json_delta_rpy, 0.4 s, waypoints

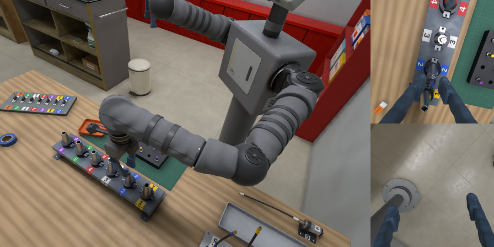R 352 -531 354, 0 0 -100, 0 -100 0, 124. L 618 213 157, 0 1 -100, -73 -68 -1, 24. Camera 629 611 762, -32 -63 -71, -93 35 10

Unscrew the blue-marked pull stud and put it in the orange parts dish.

{"right": {"position": {"x": 0.1, "y": 0.0, "z": 0.0}}, "left": {"position": {"x": -0.1, "y": 0.2, "z": -2.0}, "rotation": {"roll": 0.0, "pitch": 0.2, "yaw": -66.3}}}
